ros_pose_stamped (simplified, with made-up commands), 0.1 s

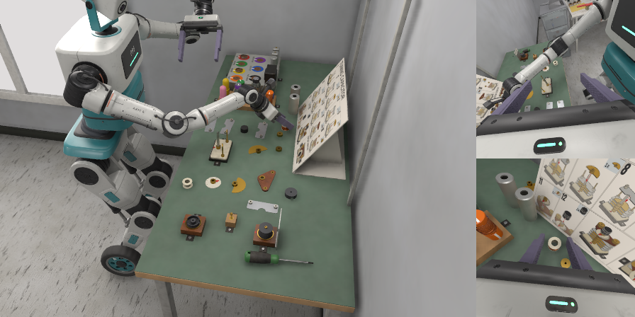R 723 58 35, 61 36 -71, 51 -86 0, 57. L 373 62 305, -1 -81 -59, -99 9 -11, 128. Base. Camera 631 -1267 1014, -6 74 -67, 100 9 1
right_pose: {position: {x: 0.7229, y: 0.0578, z: 0.0346}, orientation: {x: -0.892, y: -0.242, z: -0.368, w: 0.099}}
right_gripper: {position: 0.0568}
left_pose: {position: {x: 0.3727, y: 0.0616, z: 0.3049}, orientation: {x: 0.580, y: -0.676, z: 0.340, w: 0.302}}
left_gripper: {position: 0.1280}
base: {forward: 0.0000, left: 0.0000, turn_left: 0.000}

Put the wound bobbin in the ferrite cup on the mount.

right_pose: {position: {x: 0.7230, y: 0.0586, z: 0.0288}, orientation: {x: -0.893, y: -0.242, z: -0.367, w: 0.099}}
left_pose: {position: {x: 0.3727, y: 0.0615, z: 0.3050}, orientation: {x: 0.580, y: -0.676, z: 0.341, w: 0.302}}
base: {forward: 0.0001, left: 0.0000, turn_left: 0.000}
